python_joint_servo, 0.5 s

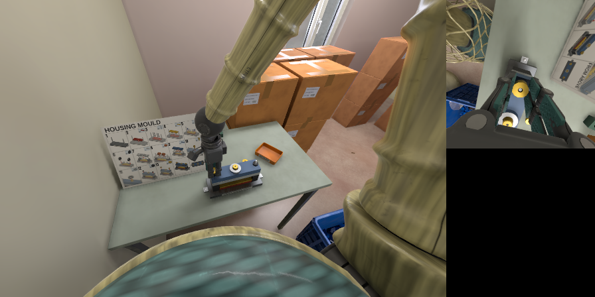R joints 155 7 28 136 144 29 143, 476 -59 143, 0 1 -100, 100 7 0, 27. Torso joints 574. Base. Head -13 46. Camera 129 -18 623, 68 -16 -72, -23 -97 0
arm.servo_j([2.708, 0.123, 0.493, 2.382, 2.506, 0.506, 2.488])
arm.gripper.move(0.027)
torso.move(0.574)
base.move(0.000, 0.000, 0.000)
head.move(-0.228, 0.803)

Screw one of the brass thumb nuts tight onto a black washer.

arm.servo_j([2.708, 0.121, 0.495, 2.379, 2.504, 0.518, 2.481])
arm.gripper.move(0.044)
